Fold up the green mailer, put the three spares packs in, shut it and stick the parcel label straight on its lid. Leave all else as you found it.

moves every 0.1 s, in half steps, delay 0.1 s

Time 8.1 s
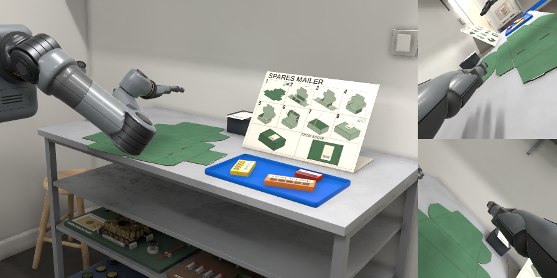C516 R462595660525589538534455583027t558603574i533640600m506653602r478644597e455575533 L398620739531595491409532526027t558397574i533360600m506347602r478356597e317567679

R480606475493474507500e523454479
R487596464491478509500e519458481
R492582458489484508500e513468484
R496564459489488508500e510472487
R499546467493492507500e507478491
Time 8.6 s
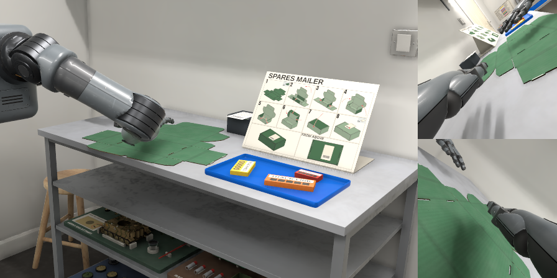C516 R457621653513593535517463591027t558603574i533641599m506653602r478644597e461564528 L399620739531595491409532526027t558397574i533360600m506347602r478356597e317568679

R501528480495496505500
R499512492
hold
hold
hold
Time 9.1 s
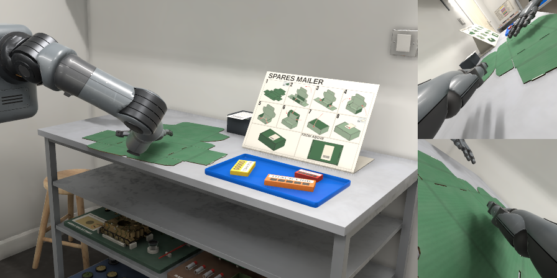C516 R457628648509594532515467593027t558603574i533641599m506653602r478644597e462561527 L399620739531595491409532526027t558397574i533360600m506347602r478356597e317568679

R500526502
R497550504
R497552504
R500538502
R500524498
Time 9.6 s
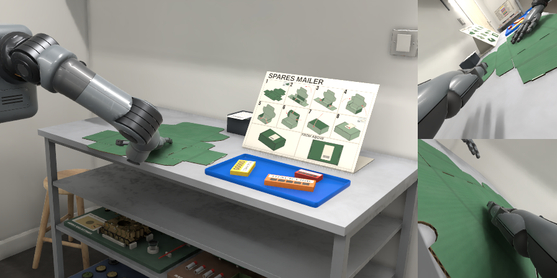C516 R456636649509594532515467593028t558603574i533643597m506653601r478644597e459568528 L399620739531595491409532526027t558397574i533360600m506347602r478356597e317568679

Rm500499501r500499501 L500500500
Ri500497503
Rr500499502
R494512497496500499500m500497503
R467516491504500499500i500496503m500497504
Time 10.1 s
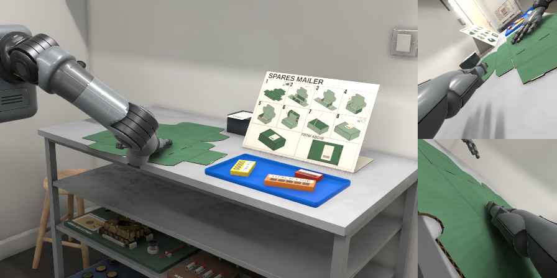C516 R456637649509594534515465592029t558603574i533644595m506655599r478645596e457571527 L398620739531595491409532526027t558397574i533359600m506347602r478356597e317568679

R436522484512498498500i500498500m500497504
R418522478512498498500i500496503m500497504
R417518475510498498500t501500500i500497501m500497503e437550464
R419516476i500498500m500497503e452530470
R417514473t501500500i500501498m500498501e463520476
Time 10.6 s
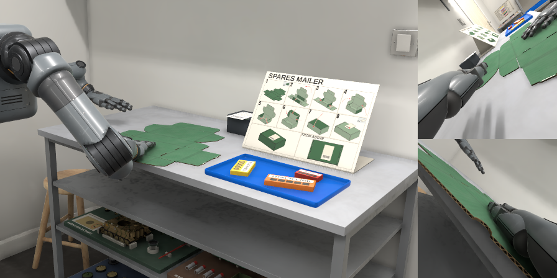C516 R439639645510589545515454587026t556604574i533642596m506652602r478644598e443584518 L398620739531595491409532526027t558397574i533359599m506347602r478356597e317568679

R417514471t502499500i500503496r500500499e465516477 Li500497497
R416514469t503499501i500500501e463518478
R414514469i500501501e459520478 Li500497496
R423512472t504498501m500499502r500499501e462518482
R450510482i500501500m500499502r500501500e477510490 Li500500499
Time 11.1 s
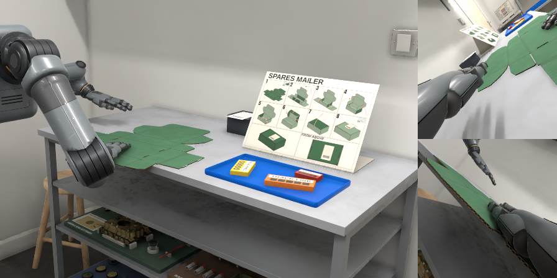C516 R418640638510589545514454588027t555604574i533644594m506653601r478644596e433589512 L398620739531595491409532526029t558397574i533357596m506347602r478356597e317568679

Ri500499502r500499502e492502499 Li500501501
Rt505498500m500497503r500499501
Rr500499500
R498508498t506498500i500500499m500497503r500500501
R496492497t507498499i500500499m500497504r500499501
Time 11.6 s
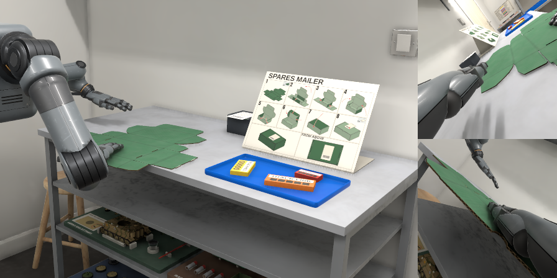C516 R414640637510588545514453587028t556604574i533644595m506653601r478644596e430590510 L398620739531595491409532526028t558397574i533357597m506347602r478356597e317568679

R500476500r500499501
R512478512498502498500i500499502m500499502
R525490522498506498500t498501500i500499502m500502498r500501499
R529506525500508500500
R525516522500506500500m500502498e503508521
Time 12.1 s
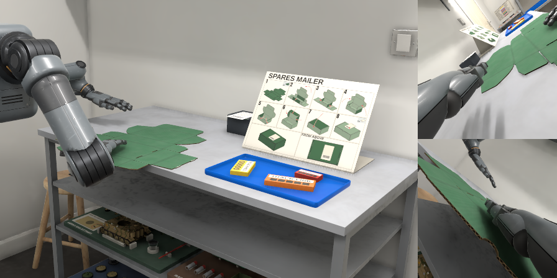C516 R417636640512589544516455588028t561602573i533643596m506652603r478644597e433589513 L398620739531595491409532526028t558397574i533357597m506347602r478356597e317568679

R514524512e500508514
R505526505
R500520498
Rt499500501m500497503
hold
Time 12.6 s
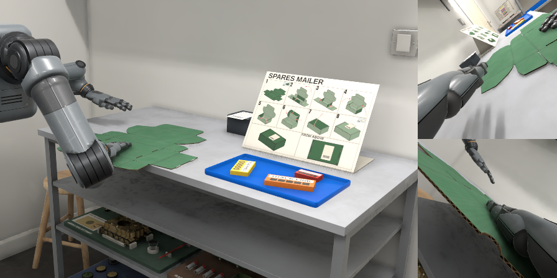C516 R420639642512589545518454587029t559603573i533644596m506654601r478645597e432591515 L398620739531595491409532526028t558397574i533357597m506347602r478356597e317568679

Ri500499501m500497502
R502516498t498500501m500500499
R502504498i500499501
R503494496t499500501m500499501
R502494498i500499501m500500501
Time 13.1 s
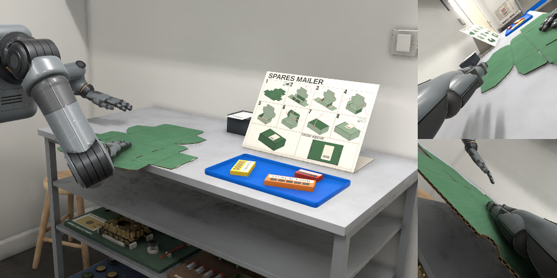C516 R420639642512589544518454587028t558603574i533643596m506653601r478645597e432591515 L398620739531595491409532526028t558397574i533357597m506347602r478356597e317568679

hold
Rt500500499
Rt501500499
R500502500t500500499
R500510500
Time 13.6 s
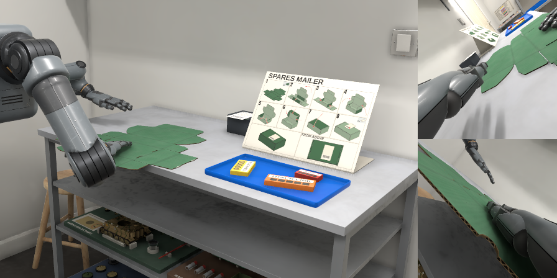C516 R420638642513589544518455587028t558603574i533642597m506653601r478645597e433591515 L398620739531595491409532526028t558397574i533357597m506347602r478356597e317568679

R500518500
R500518498t499500500
Rm500501499
Rt500500501m500501499
Rt501500501m500501499
R502512498t500500501m500498501
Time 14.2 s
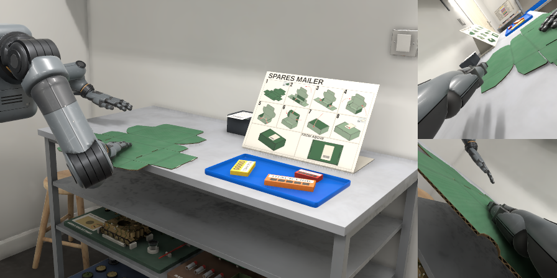C516 R420639642512589545518454587028t557604573i533643595m506654600r478645596e432591515 L398620739531595491409532526028t558397574i533357597m506347602r478356597e317568679

R502504498t501499501
R504496499t502499501
R504496499t501499500i500499502
R502498500t501500500i500499501
Rt501500500i500499500
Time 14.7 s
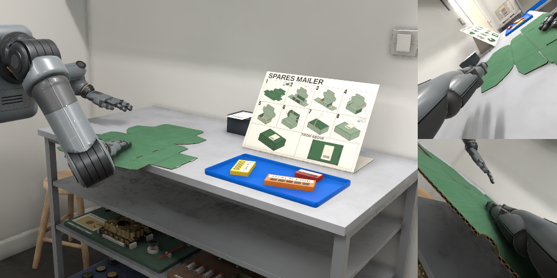C516 R420639642513589544518455587028t560602575i533643597m506652601r478645596e433591515 L399620739531595491409532526028t558397574i533357597m506347602r478356597e317568679

Rt499501500i500500499
R500502500i500501498
R500512500t500500499
R500520500i500502497
R500520498t499500500
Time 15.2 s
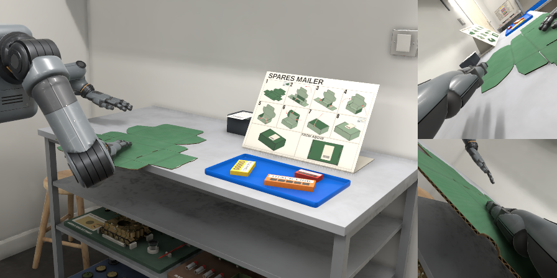C516 R420639642513589544518454587027t559603574i533642598m506652601r478645596e432591515 L398620739531595491409532526028t558397574i533357597m506347602r478356597e317568679

Rt499500500i500501497
Rt501500501i500501497
R500516498i500500498
R496516497496502497500i500501497
R480516497496508497500i500500498e481514505
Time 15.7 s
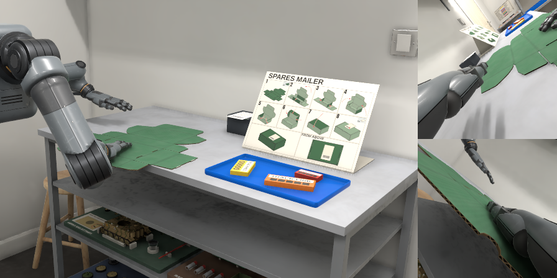C516 R420639642512588545518453587027t557604574i533643597m506653601r478645596e431591515 L398620739531595491409532526028t558397574i533357597m506347602r478356597e317568679

R460516496496516497500i500501496e463524506
R446516494496520497500t503499500m500499502
R446514494496518497500i500502495m500499502
R466514497496510497500t504498500i500502494m500499502
Ri500501500r500498502
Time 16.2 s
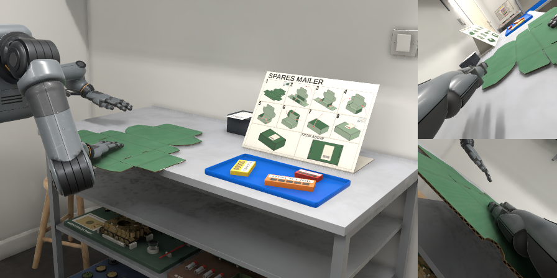C516 R410640641518588543531453583028t556604574i534645592m506654600r478645596e421597516 L398620739531595491409532526028t558397574i533357597m506347602r478356597e317568679

Rt505498500m500498503
Rt505498500i500497506r500498503
R498512500496500497500t504499500i500498504r500498503 L500504502
R503516505506502489500t505498500i500498504m500499502r500497504 L499518504
R509520509517502480500i500499502 L501534506498502498500
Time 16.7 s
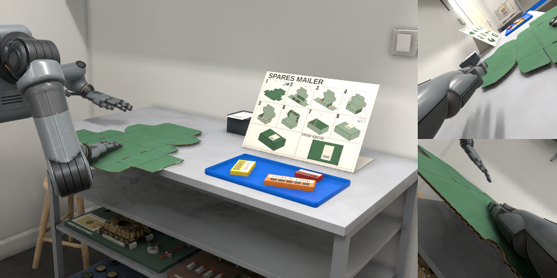C516 R409640641520587544531452582028t556604574i534644594m506654600r478645596e420598516 L398620739531595491409532526028t558397574i533357597m506347602r478356597e317568679

R510522512522500477500t506497500m500498502 L503542505
R512524514522500475500i500497504m500497503 L508544501
R512524514522500477500t505498501i499495505m500498501 L510542498
R510522514519500481500t505498501i500499500m500498502r500499500 L518538491
R509520509510500487500i500497503m500499500 L539526471
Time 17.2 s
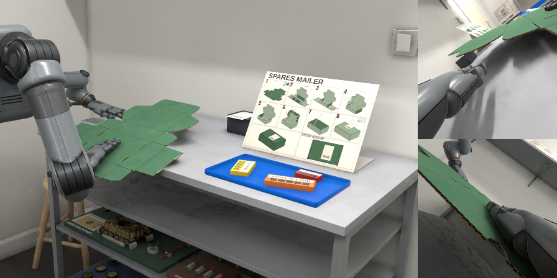C516 R412642645536569563519428567027t558603574i533642597m506652603r478644598e421598519 L400631738532594490410533526028t558397574i533357597m506347602r478356597e327566679

Rt505498500i500500499m500499500 L562510451
R504516503t504498500m500499499r500499501 L572502438
Rm500499499r500498502 L574500438
Ri500499501m500499499 L574502438e502522484
R504514503492500499500t504499500m500499498 L569502444
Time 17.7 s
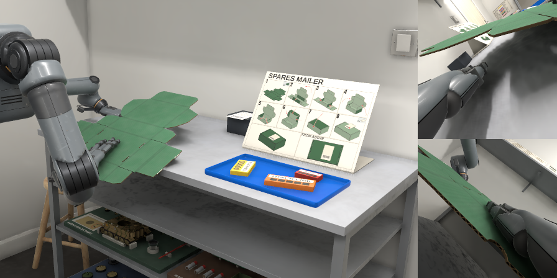C516 R413642646538565566516425564028t559603574i533643596m506653602r478643597e422599522 L417633724531594491409533526028t558397574i533357597m506347602r478356597e326574674

R500512498485500506500m500500497r500498502 L542502466
R497510493478500513500m500501496r500498503 L516502488
R495508493476500515500t502499500m500501496r500498503
R495508491476500515500m500501500r500498503
R496508489474500514500t502499500m500501501r500499502
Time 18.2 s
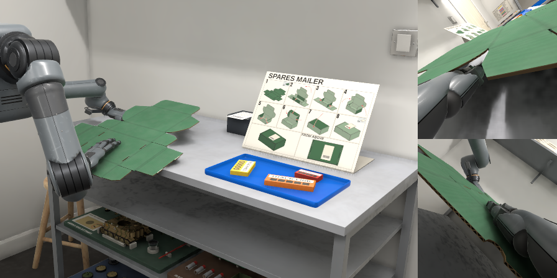C516 R411641644532575558522435572029t559603574i533644595m506654598r478645596e420598518 L424633717532594491409533526028t558397574i533357597m506347602r478356597e327576672

R496508489471498516500m500501501
R498508488471496516500i500498503e497500493 L500500502
R498508488469496516500i499496506m500499502r500498503e514496502
R496510487469496516500m500498503
R496512487470496514500i499495506m500497505
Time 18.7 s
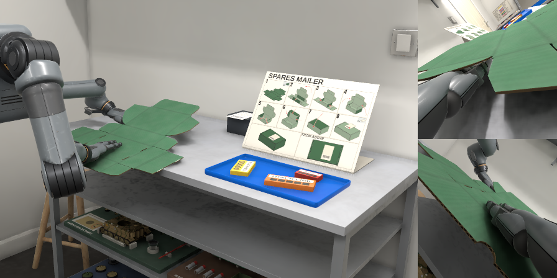C516 R410640640520588542528454584032t560602574i534646592m506657596r478648593e417598515 L424633718532594491409533527028t558397574i533357597m506347602r478356597e327576672

R497516491476496511500i499496506m500495507r501496505
R497520493i499495507
Ri499494508m500493508r501495506
Ri499493508m500493508r501494507
Rt499500500i499493508m500493508r501493507
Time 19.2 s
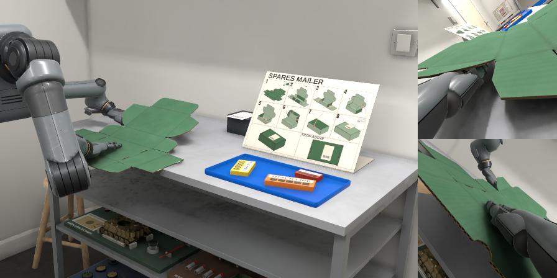C516 R409639639516592536529461587032t560602574i534646593m506657597r478647594e419597515 L424633718532594491410533527028t558397574i533357597m506347602r478356597e327576672

Rm500492510r501494506
Ri499493508m500491510r501494506 L500488498502504502500
Ri499492509r501495504 L496458489503516509500
Rt499501500i499491509m500491509r501494505 L491436478504524513500
Rm500491509r500496502 L483434467504522511500t501500500
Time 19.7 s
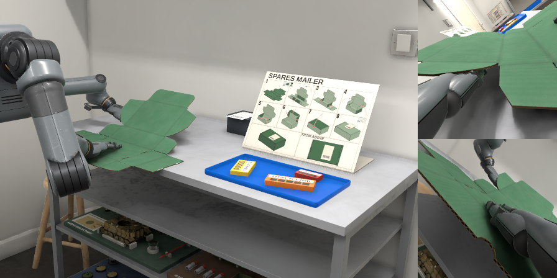C516 R409638639516592536529461587030t560602574i534644595m506654600r478645597e419597515 L423628716528595490411530534028t558397574i533357597m506347602r478356597e326575673

Rt498501500i499491509m500491509r500496502 L472444459504518511500
Rt497501500r500498500 L464452454503516509500
Rt497501500r500497501 L461462448503518509500t500500501
Rm500491510 L460480443503520509500
Rt497500500i499491510m500490510 L460500443503522509500e458502500
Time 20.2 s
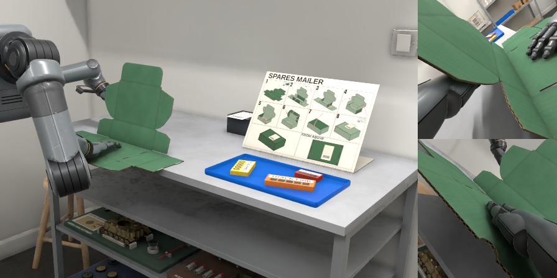C516 R409639639515592537528461587029t558603574i533644595m506654600r478644595e419597515 L415614704518598490416521550027t556396574i533357597m506347602r478356597e315574675

Rm500490511 L462524446503524509500t502500500e466504497
Rt497501500i499490511r500498503 L468542455505520507500t504501499
Rm500489511 L478556468503514505500t506502499
Rt497501500i499489511r500498504 L487552482t505501499
Rm500489511 L495532495
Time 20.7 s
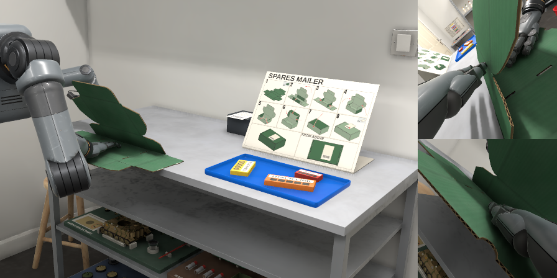C516 R409639639515592537528460587028t555604574i533644595m506654600r478644596e419597515 L406622691512599490424515564028t559397573i533357597m506347602r478356597e307576674

Rt500500501r500497504 Lt499500501
Rt504499500m500489512 Lt497499501
Rr501497504 L499508508
Rt503499500i498489511m500488512 Lt496499501
Rt501500500m500490510 L503502521t496499501
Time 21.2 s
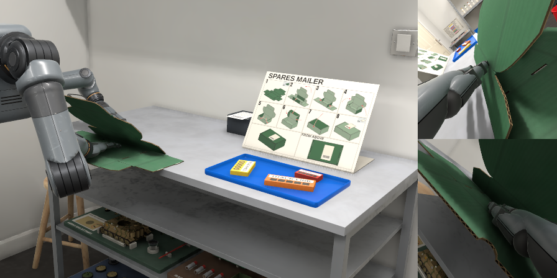C516 R409638639515592537528460587028t556604574i533643596m506654601r478644597e419598515 L406624690511599489425515564029t561397573i533357597m506347602r478356597e307577673

R501526496t501500500 L509488550504500501500
Ri498489511m500489511r500498503 L508484578t494499502
Rt501500500m500488511 L500496591t492498502
Rt501499500i498488511 L490516594505498505500t491498502
Rt499500500r500498502 L487524589t496499501
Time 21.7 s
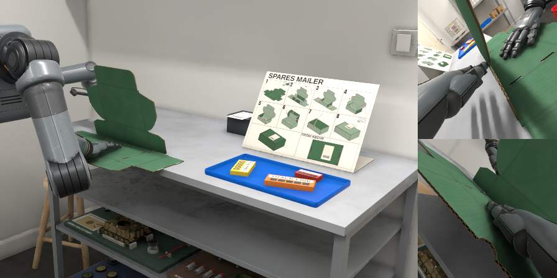C516 R409638639516592537528460587028t559603574i533643596m506653601r478644597e419598515 L406621705511599490425514564028t557397574i533357597m506347602r478356596e313573676

Rt497501500i498488511r500499501 L482514580506500503500
Rt494502500i498488511m500488511r500499501 L471508568t501500500
Rt498501500i498488512r500498502 L463502559t502500499
Rt501500500m500488512 L454496552
Rt501500500m500487512 L458496540
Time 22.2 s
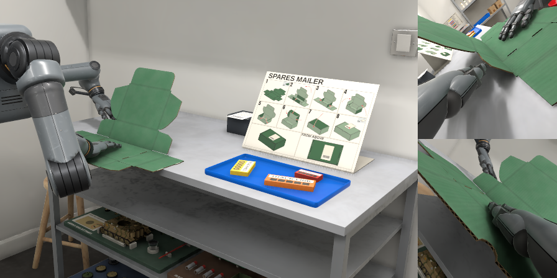C516 R409638640515592537528460587027t556604574i533643596m506653601r478644597e419598515 L398624723509599493425512565028t557396574i533357597m506347602r478356596e322566679

Rt501500500 L476498523t501500500
Rt501499500m500488512
Rt499500500m500488512r500499501
Rt501500500i498489511
Rt500501500m500488512 Lt501500500
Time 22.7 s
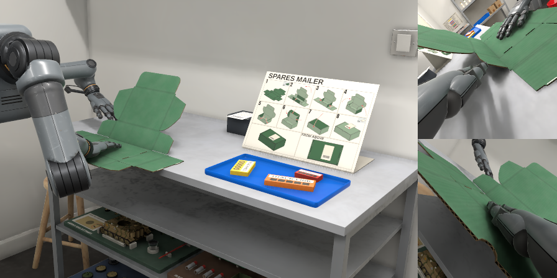C516 R409638639515592537528460587028t558603574i533643597m506653602r478644597e419598515 L394623727509599493425511565028t558397574i533357597m506347602r478356596e321564680

Lt500500501
Rt499500500m500488512 L503502505
Rt496501500 L503504505
Rt494502501
Rt498501500
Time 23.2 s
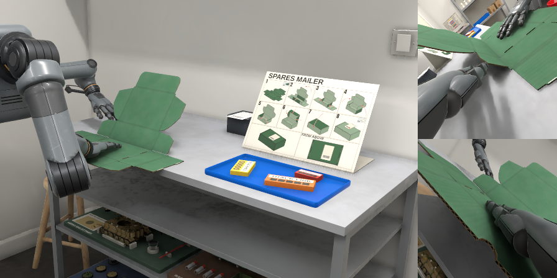C516 R409638639515592537528460587029t560602574i533643596m506653601r478644597e419597515 L394623727509599493425511565028t558397574i533357597m506347602r478356596e322564680

Rt496502500
Rt499500500 L500502500
Rt501500500i498488511 L485502481
L464500456e410528490
L450500440
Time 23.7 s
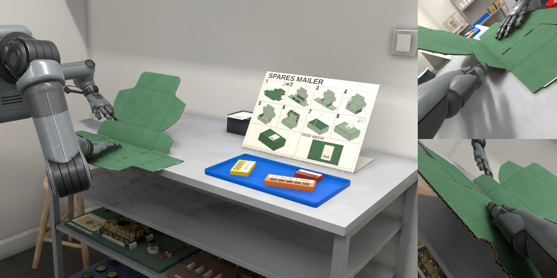C516 R409638639515592537528460587027t557604574i533643596m506653601r478644597e419597515 L392623724509599493424511565028t558397574i533357597m506347602r478356596e319566680

L449500436
L460498433
Rm500488511 L470494429498500500500
L479490424i500499499
Rr500499501 L485490423
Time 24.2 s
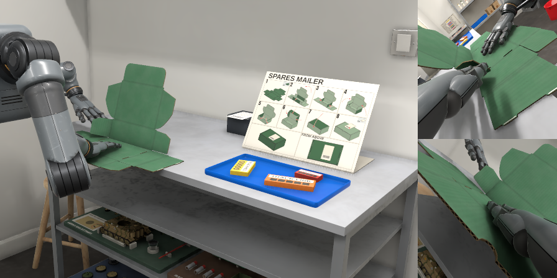C516 R409638639515592537528460587027t558603574i533643596m506653602r478644597e419598515 L380622706509599494424511564028t558397574i533358597m506347602r478356596e293572674

L499492425
L517496428m500499499
Ri498488512 L541500445
L561504469m500499499
L574508495r500501501
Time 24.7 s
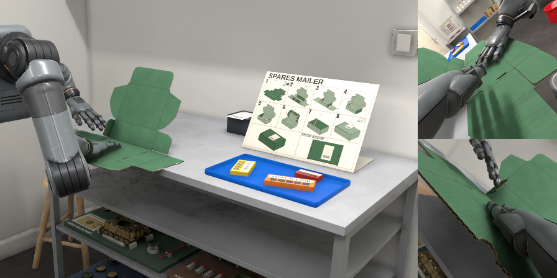C516 R409638639515592537528460587028t558603574i533643596m506653601r478644597e419598515 L385620688509599493424511564029t558397574i533357596m506347601r478356597e285574669

L575512515r500501502
L550508518
L521504509
Lr500499499
Lr500498498
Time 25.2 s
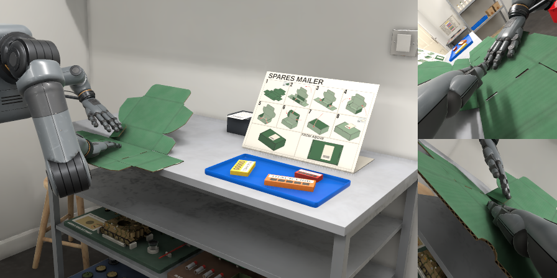C516 R409638639515592537528460587028t558603574i533643596m506653601r478644597e419597515 L397622690509599493424511564029t558397574i533357596m506347601r478357599e298576672

Rm500488512
L500500500
L497474495r500499499
L491442491
L495428481502500502500
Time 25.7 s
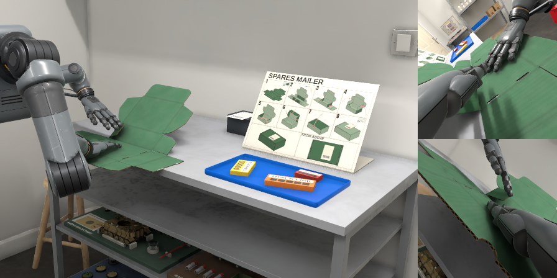C516 R409638639515592537528460587028t558603574i533643596m506653601r478644597e419597515 L397617689509599493424511564029t558397574i533357596m506347601r478355596e297575673

L503430470503498505500
L521438453505498509500e506476517
Ri498488511 L538446437506496511500
L547450430508496511500
L547454428508496511500
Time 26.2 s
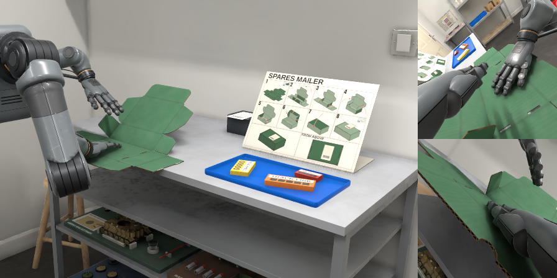C516 R409638639515592537528460587028t558603574i533643596m506653601r478644597e419597515 L401600677503600498422503563029t558397574i533357596m506347601r478354596e297570676

L532468450507498509500
L513488482
hold
hold
hold
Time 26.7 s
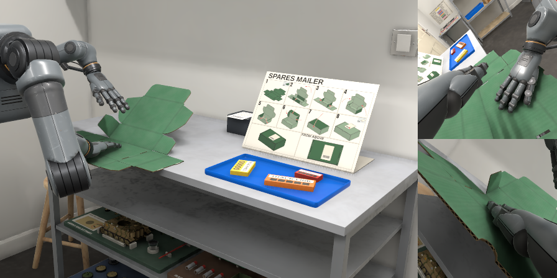C516 R409638639515592537528460587027t558603574i533643596m506653601r478644597e419598515 L406594668497600503421496562029t558397574i533357596m506347601r478354596e305568679

Lt507504502i500504504m500502501r500501500
Ri498488512 Lt521527516i498513513m500510509r500504504
Lt518556535i497523520m500525518r502514513
Lt489583546i496530522m500532518r502522518
Lt444592535i498522514m500530514r503525517
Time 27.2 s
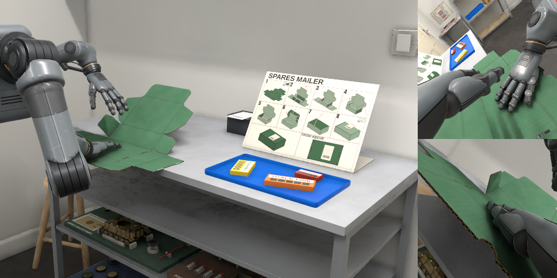C516 R409638639515592537528460587028t558603574i533643596m506653601r478644597e419598515 L406594668498600502421497562047t579431597i531373612m506363615r479363604e305568679

Rr500499502 Lt447565517i498514507m500520507r503526513
Lt460536501i499507503m500514503r502515507
Lt485515497m500508501r501510504
R501524494r501498502 Lt491501499i500502501m500506500r500505501
R501504492485498504500r501497503 Lt495492501i499507501m500508500r501509500
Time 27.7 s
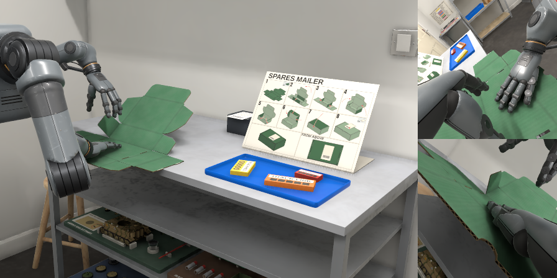C516 R409638639515592537528460587028t558603574i533643596m506653601r478644597e419597515 L406594668498600502421497562096t521511623i529395624m506393625r482392621e305568679

R502478486485496504500 Lt497486501i499512501m500512500r501512500
R516474460488476502500m500490509r500501499 Li499512500m500512500r501512500
R531484430491450503500i499492507m500495505 Li499510499m500512500r501513500
R538490413495436503500i499495503r500502497e624358432 Li500504500m500506500r500505500
R538490409497434504500i499498501m500499500e613340448 Li500504500m500505500r500505500
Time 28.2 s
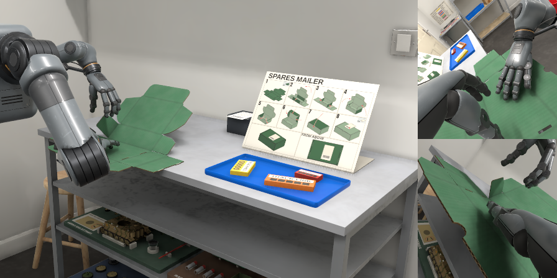C516 R413633629506594535506465594017t558603574i532632607m506643611r478643598e432587507 L406594669498600502421497562071t517497626i527411625m506409624r483409621e305568679

R540490411497434504500i500501499m500507493 Lt500499498i500503500m500504500r500503500
R536492412497436504500i501506495m500510490 Lt500502500m500502500
R519502416503448507500t501500500i501508493m500509491 Lt500489501i499508500m500506500
R498516421513462510500i501509492 L500502498t500497500i500501500m500501500
R467534426522476515500i501508492 L512528488502500502500t500493500i500504500m500502500
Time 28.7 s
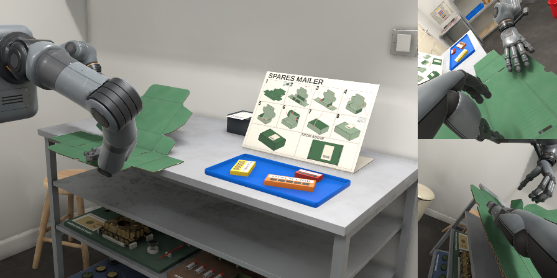C516 R419632606484593534457463582024t559603574i533637603m506652603r478644597e451551498 L406595669498600502421497562061t517493625i527417625m506415625r484413621e305568679

R445548433528490518500t499500500m500501499 L524562477503500505500t500502499i500496500m500499500
R435556438532498519500 L532580473503500505500m500499500
R436556440532500519500 L533580471503500505500
R449554462522508513500 L521554479504500503500
R469550491511520508500 L509522491
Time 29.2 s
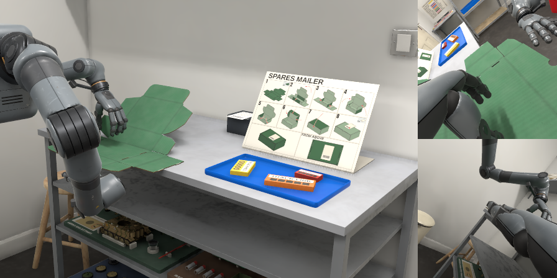C516 R404644589467576556460436565028t558603574i533643596m506653601r478644597e432563485 L413611662493600504422492562062t517493624i527414625m506414624r484413621e311573676

R486546514503528505500
R496542526500532500500
R501528522498524500500
hold
hold
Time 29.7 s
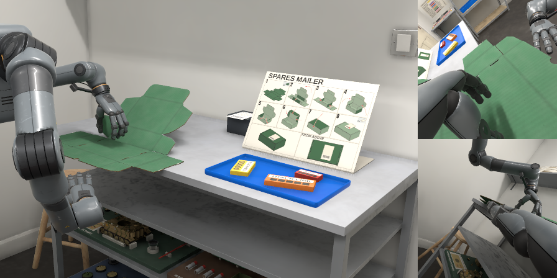C516 R402654593479574564478433570028t558603574i533643596m506653601r478644597e414576484 L413612662494600505422492562063t517493624i527414625m506414624r484413621e312574675

L500500500
hold
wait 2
L498498498
hold
hold
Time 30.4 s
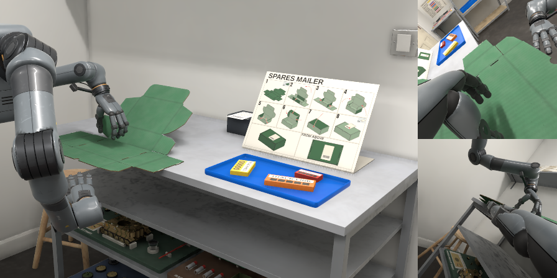C516 R402654593479574564477433571028t558603574i533643596m506653601r478644597e413576484 L413612662494600505422492562063t517493624i527414625m506414624r484413621e311574675

hold
R503498494 L499518494500498500500
R506496489500498500500 L498536488
R503498490 L500538488
R501500496 L501530496
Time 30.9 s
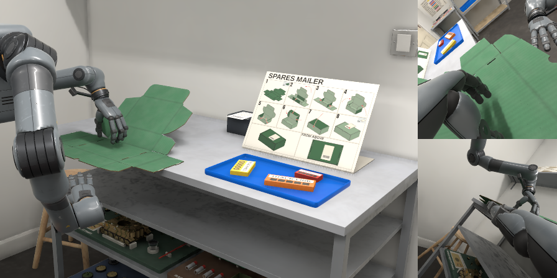C516 R403654591479574564477433570028t558603574i533643596m506653601r478644597e414575483 L413617660494600505421492561063t517493624i527414625m506414624r484413621e311576674

L500526500
L500522500
L498516500
hold
hold
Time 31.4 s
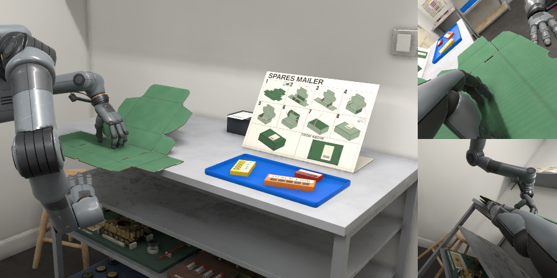C516 R402654591479574564477433570028t558603574i533643596m506653601r478644597e414574483 L413621660495600505421493561062t517493624i527415624m506415624r484413621e310577673

L498514502m500498501
R503498505 Li500498501
R520496525 Lm500497501
R538492544 Li500497501
R535474538496496497500 Li500497500
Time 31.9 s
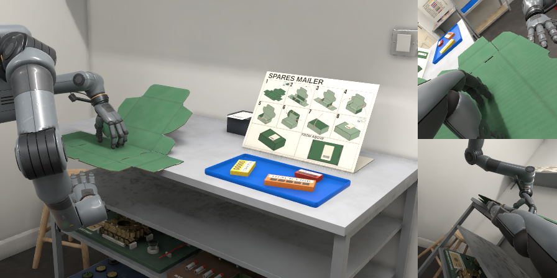C516 R405653595479574564477433570028t558603574i533643596m506653601r478644597e415575484 L413621660496600504421494561062t517493624i527415625m506415625r484413621e310577673

R524456518492492497500
R516440502488490496500 Lm500497500
R514432498487486494500r500499501 Li500496500
R521428505485482494500
R530428517485480492500r500501499
